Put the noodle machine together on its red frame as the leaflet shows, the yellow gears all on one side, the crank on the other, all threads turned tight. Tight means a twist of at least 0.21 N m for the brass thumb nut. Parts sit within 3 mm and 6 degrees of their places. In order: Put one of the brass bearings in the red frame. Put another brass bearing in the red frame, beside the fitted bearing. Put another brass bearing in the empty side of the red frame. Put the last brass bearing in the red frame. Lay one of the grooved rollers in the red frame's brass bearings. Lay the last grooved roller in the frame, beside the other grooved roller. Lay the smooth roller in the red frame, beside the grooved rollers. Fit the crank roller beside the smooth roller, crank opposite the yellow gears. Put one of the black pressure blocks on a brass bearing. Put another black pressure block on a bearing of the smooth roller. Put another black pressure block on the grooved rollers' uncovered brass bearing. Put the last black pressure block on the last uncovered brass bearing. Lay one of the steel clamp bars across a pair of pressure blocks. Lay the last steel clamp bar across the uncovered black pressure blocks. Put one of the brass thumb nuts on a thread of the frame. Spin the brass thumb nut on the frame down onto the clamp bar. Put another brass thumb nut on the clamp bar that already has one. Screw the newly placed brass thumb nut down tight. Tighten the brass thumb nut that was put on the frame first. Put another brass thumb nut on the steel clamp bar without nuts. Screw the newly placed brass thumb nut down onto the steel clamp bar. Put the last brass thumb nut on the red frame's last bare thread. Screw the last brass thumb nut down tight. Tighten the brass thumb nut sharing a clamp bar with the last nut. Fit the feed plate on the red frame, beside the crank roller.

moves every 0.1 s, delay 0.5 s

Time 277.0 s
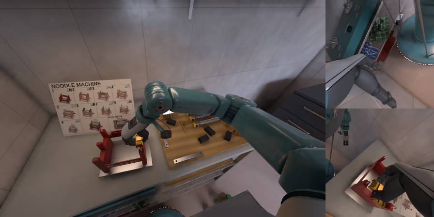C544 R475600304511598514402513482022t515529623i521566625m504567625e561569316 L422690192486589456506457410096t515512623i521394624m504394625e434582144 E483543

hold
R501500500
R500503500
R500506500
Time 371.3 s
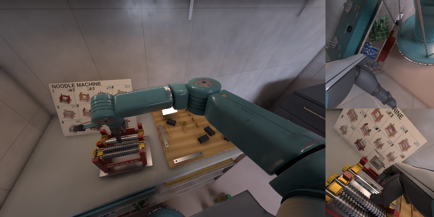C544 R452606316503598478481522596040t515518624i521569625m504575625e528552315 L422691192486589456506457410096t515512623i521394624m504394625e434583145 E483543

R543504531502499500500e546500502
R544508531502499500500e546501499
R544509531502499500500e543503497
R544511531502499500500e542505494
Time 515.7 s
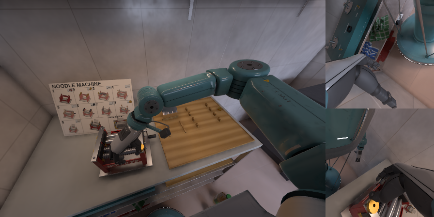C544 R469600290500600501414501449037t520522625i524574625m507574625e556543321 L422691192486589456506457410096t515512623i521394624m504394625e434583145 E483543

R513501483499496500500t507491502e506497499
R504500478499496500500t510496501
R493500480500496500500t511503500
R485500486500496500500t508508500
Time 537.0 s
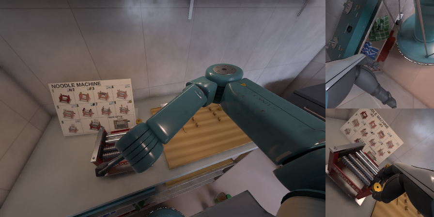C544 R477600297500600500472500596027t512526624i525567625m506569625e541545319 L422690192486589456506457410096t515512623i521394624m504394625e434582144 E483543

R501500500499448500500
R501499501499446500500e554491500
R501500501500448501500
R501500500500451501500e530483495
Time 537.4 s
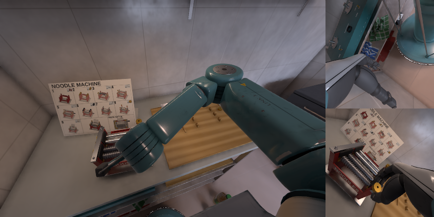C544 R477600297500600500471500596034t515522624i524571625m506572625e541545319 L422690192486589456506457410096t515512623i521394624m504394625e434582144 E483543

R500500500499455500500
R499498502499460501500
R499499502499464501500
R499499502500464501500e497514502
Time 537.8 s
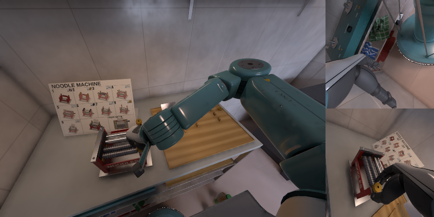C544 R477600297502600500417502556035t515522624i524571625m506572625e560541320 L422690192486589456506457410096t515512623i521394624m504394625e434583144 E483543

R499500501500461501500e493536503
R500500500499459500500e485541503
R500500500499454500500
R499500500500451500500t500502501i500499501m500497500
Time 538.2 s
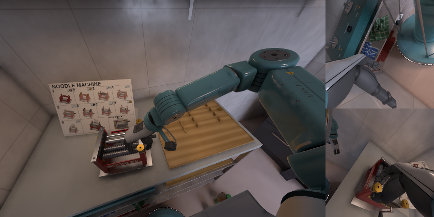C544 R477601297501600501400502492035t515522624i524571625m506572625e568535319 L422691192486589456506457410096t515512623i521394624m504394625e434583145 E483543

R499499500500466500500t500507501i500493501m500492500
Rt500512500i500488500m500488500
R501501500501498500500
R500501500t501505499i500498499m500499499
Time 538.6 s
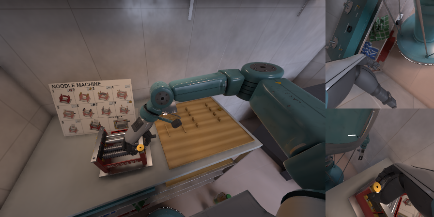C544 R477600298500600500420501440035t515522624i524571625m506572625e565546320 L422691192486589456506457410096t515512623i521394624m504394625e434583144 E483543

Rt502510497i499496498m500499498
R500501500500502500500t502515495i498493497m500497497
R500501500500519500500m500496498
R500501500500538499500t501515495i499490497m500494498e530490500
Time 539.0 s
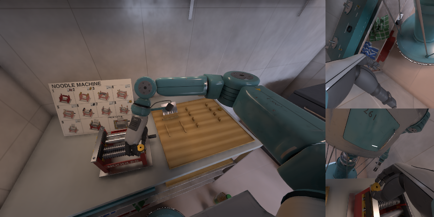C544 R477600298500600500456500410022t515528625i524565626m506564626e555550320 L422690192486589456506457410096t515512623i521394624m504394625e434582144 E483543

R501500499500546500500t503515496i499491498
R501500499500545500500
R500500499500543501500t508514496
R500500499500541500500e514497498
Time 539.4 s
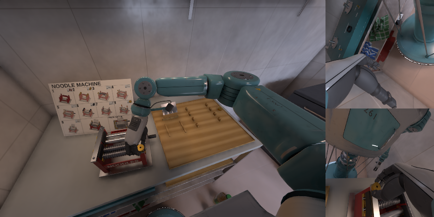C544 R477600298500600500455500411020t515529625i524565626m506563625e555550320 L422690192486589456506456410096t515512623i521394624m504394625e434582144 E483543

R501500498500541500500t511515496e505513498
R501500498500544500500t513515497
R500500498500546500500t515514497
R500500498500548500500
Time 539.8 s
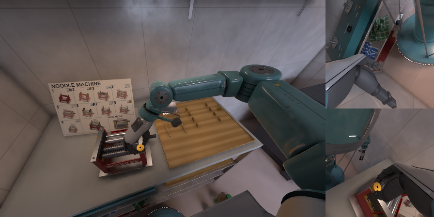C544 R477600298501600501417501445018t510530624i525563625m506563625e567545320 L422690192486589456506457410096t515512623i521394624m504394625e434582144 E483544

R499500498500551500500
R499500499501552500500e450509501
R499500501501552500500m500491496e445501498
R499500500501552499500e442482496
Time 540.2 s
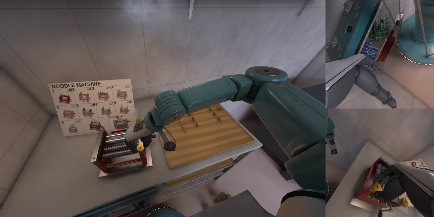C544 R477600298501600500401501511017t507531623i525563626m506563625e570547319 L422691192486589456506456410096t515512623i521394624m504394625e434583144 E483543

R501500500501549499500e446468492
R503500501501533499500t500511497m499488496e465474492
Rt498508497i499498499m498488496
R505499500500503499500t497509497m498486495
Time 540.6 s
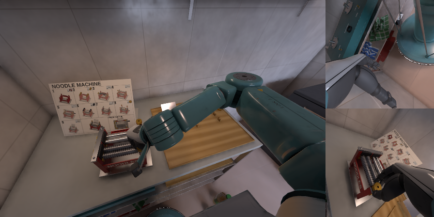C544 R477600297500600499433501574019t515530625i525563626m506565626e555551320 L422691192486589456506457410096t515512623i521394624m504394625e434583144 E483543

Rt497510497i499497499m499485495
Rt497508498i499498499m500489496
Rt499503499i500499500m500496499
Rt501500500i500501500m500501500
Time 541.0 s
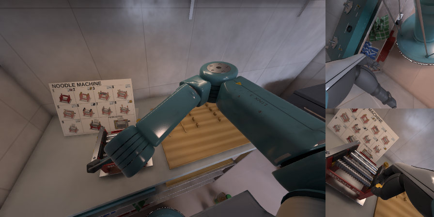C544 R476600297499600500490500600013t522535624i524558624m507567626e536542318 L422691192486589456506457410096t515512623i521394624m504394625e435582144 E483543

R504500500t500499500i500501500m500501500
Rt500498500i499502500m500502500
Rt499498500i499502500m500502500
Rt499494500i500506500m500505499
Rt496490500i499508500
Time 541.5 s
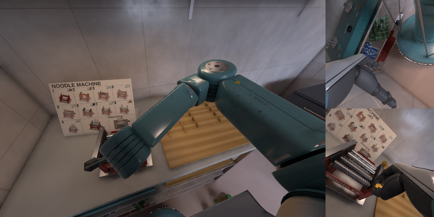C544 R476600297500600500493500600015t522533624i524560625m506567626e534542317 L422690192486589456506457410096t515512623i521394624m504394625e435582144 E483543

Rt494490500i499509500m500501499
Rt495495500i499505500
R500500500500498500500t497499500i500501500
R500500501500481500500e516487504
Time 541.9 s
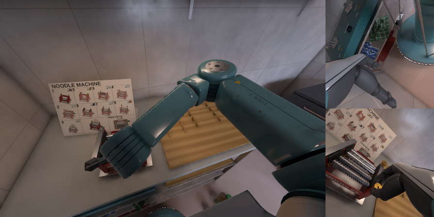C544 R477600297500600500493500600022t522531624i524564625m506570626e534542317 L422690192486589456506457410096t515512623i521394624m504394625e434582144 E483543

R500500501500461500500
R501500500499450500500e549486507
R501500500499448500500
R501499500500448500500
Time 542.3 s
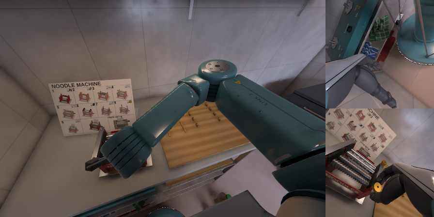C544 R477600297500600500493500600036t516521624i523573625m506572625e534542317 L422690192486589456506457410096t515512623i521394624m504394625e434582144 E483543

R501500500500450501500t500502500i500498500m500498500e546494498
R500499501500467502500t500507500i500493500m500492500
R499499502500487501500t499511500i500489500m500488500
Rt499511500i500489500m500488500
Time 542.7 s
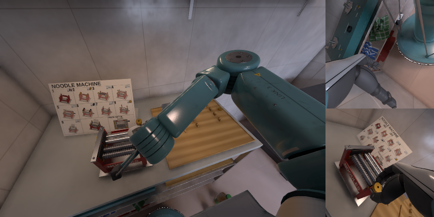C544 R477600297501600500440501580036t516522624i524572625m506572625e547537320 L422690192486589456506457410096t515512623i521394624m504394625e434583144 E483543

Rt500505500i500496500m500499499
Rt501513496i499497498m500496497
Rt503524490i498492496m499490494
R500500500t503528488i498488495m499487494
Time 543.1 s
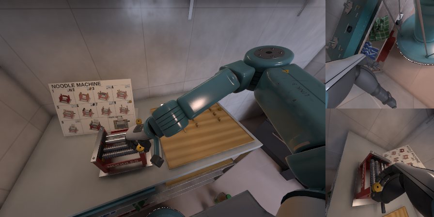C544 R477600297500600501406500535027t516526624i524568625m506567625e564534320 L422690192486589456506457410096t515512623i521394624m504394625e434583144 E483543

R499499500500502500500t502519493i498491497m499490496
R499500499500515500500t503522492i498490497m500489496
R498500498500531500500t503525490i498489496m500488494
R498499498500541500500t505528489i498487496m500486494e462504502
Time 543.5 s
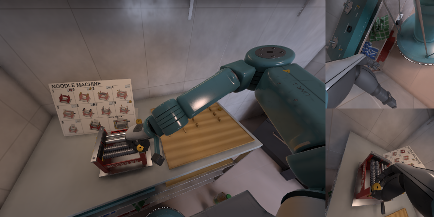C544 R477600298501600500406500534020t515529625i524564625m507564625e564534320 L422690192486589456506457410096t515512623i521394624m504394625e434583144 E483543

R497499499500543500500t508528489
R496499499500543500500t511527489
R496499499500541500500t515528489i498490496m499485493e455507494
R497499499501528500500t519528489i498492497e468502494
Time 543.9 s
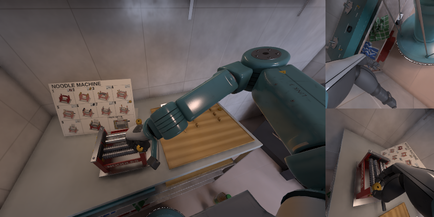C544 R477600297501600500412501548019t513530624i524563625m506564625e563535320 L422690192486589456506457410096t515512623i521394624m504394625e434583144 E483543

hold
Rt523528489m498483493
Rt524528488m498483492
Rt517524492i498494497m498486494
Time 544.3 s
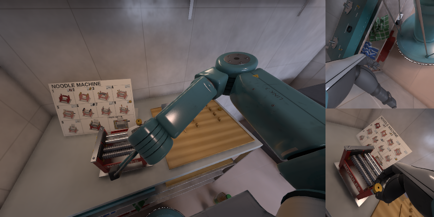C544 R476600297500600499456501590016t503531622i524559624m507565625e546538320 L422690192486589456506456410096t515512623i521394624m504394625e434583144 E483543

Rt508509498i499497499m499494498
Rt500499500i500500501m501500500
Rt500499500i500501500m501501500
Rt501499500i500502500m500502500
